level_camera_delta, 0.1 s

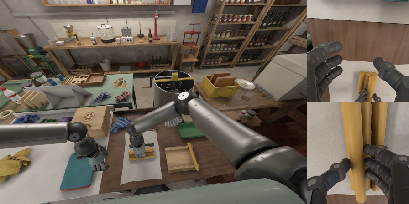R -89 771 247, 1 100 3, 13 3 -99, 18, tips 0 -19 145, 23 17 147, 0 17 147, -23 17 147. L -291 682 166, 0 100 0, -10 0 99, 49, tips 0 34 145, 23 -33 147, 0 -33 147, -23 -33 147. Base. Camera 816, 0 73 69, 100 0 0

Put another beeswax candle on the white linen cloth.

R501503500499500500485t500511496i500494498m500495498r500495498 L500500500500500500501t500500500i500500500m500500500r500500500 B500500500
